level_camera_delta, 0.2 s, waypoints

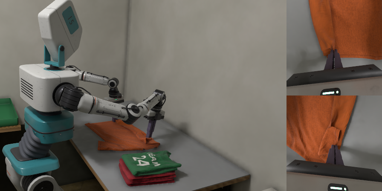R 87 701 1634, -15 99 -2, 76 13 63, 2. L -140 704 1880, 7 100 4, -77 8 -63, 4. Base. Camera 725, 2 27 96, 100 -8 0

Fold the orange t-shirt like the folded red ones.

R496487497500501499499 L501487503501501500501
